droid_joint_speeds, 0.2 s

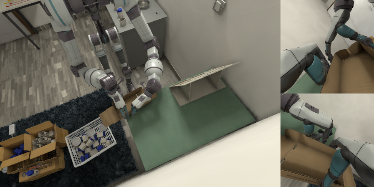R joints 28 13 -27 113 0 -84 28, 624 -59 811, -1 1 -100, 100 3 -1, 119, tips 22 -27 145, 30 141 147, 6 142 148. L joints 35 20 -23 92 76 -49 -55, 703 3 819, 25 -47 -84, -41 74 -54, 0, tips 29 -55 99, 26 -60 154, 8 -54 93. Torso joints 516. Base. Camera 1081 0 1820, -45 9 -89, 36 93 -9

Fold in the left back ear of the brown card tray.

[0.00, 0.00, 0.00, 0.00, 0.00, 0.00, 0.00, 0.00, -0.001, 0.006, 0.000, 0.000, 0.000, 0.000, 0.000, -0.006, 0.002, 0.00, 0.00, 0.00, 0.00, 0.00, 0.00, 0.00, 1.00, 0.000, 0.000, 0.000, 0.000, 0.000, 0.000, 0.000, 0.000, 0.000, 0.000, 0.000, 0.000, 0.00]
